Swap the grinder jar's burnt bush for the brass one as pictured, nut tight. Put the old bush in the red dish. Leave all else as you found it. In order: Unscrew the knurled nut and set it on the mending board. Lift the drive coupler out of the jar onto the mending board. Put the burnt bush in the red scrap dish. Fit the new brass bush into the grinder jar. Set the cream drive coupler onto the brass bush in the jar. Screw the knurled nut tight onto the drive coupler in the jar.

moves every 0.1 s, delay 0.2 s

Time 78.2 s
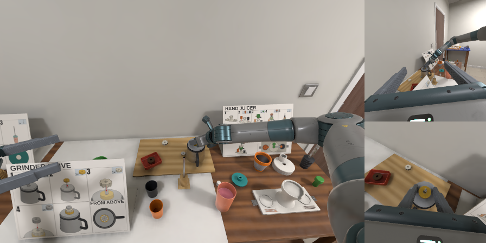C536 R518651409465571561587500550053e617575340 L415582325582509557558493419128e386641240

R500495498
R500486498
R498474499
R495463501
R486461506499501499503
R469470516499503499500e470488522
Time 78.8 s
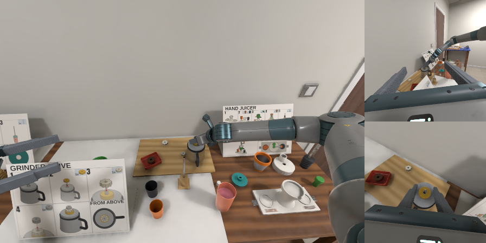C536 R518648409465571561587500550053e617574339 L415582325582509557558493419128e386641240

R451481525500505500500e449495532
R440491532500507500500e434501536
R436496534500507500503e428504534
R436497534500507500500e425505530
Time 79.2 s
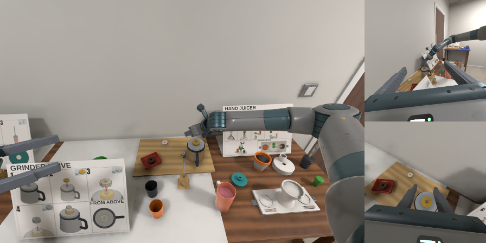C536 R509638414467572561588500548056e610570345 L414582325582509557558493419128e386641241

R436498533501507500500e423508525
R436499533501507500500e420507521
R442508530501507500500
R456528523
